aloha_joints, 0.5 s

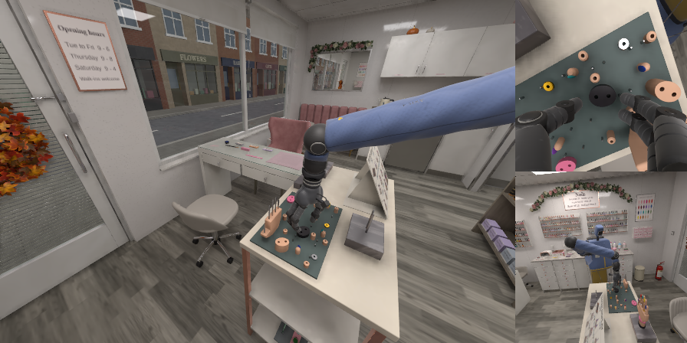R joints 119 16 -117 109 -63 21 46, 689 27 908, 0 0 -100, -71 71 0, 62, tips 0 -43 176, 15 41 178, -15 41 178. Torso joints 568. Camera 142 28 1412, 83 30 -47, 34 -94 0
[2.085, 0.275, -2.050, 1.902, -1.102, 0.362, 0.811, 0.41, 0.000, -0.043, 0.176, 0.015, 0.041, 0.178, -0.015, 0.041, 0.178, 0.568]

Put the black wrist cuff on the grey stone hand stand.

[2.038, 0.273, -2.063, 1.907, -1.089, 0.310, 0.827, 0.41, 0.000, -0.044, 0.177, 0.015, 0.042, 0.178, -0.015, 0.042, 0.178, 0.568]
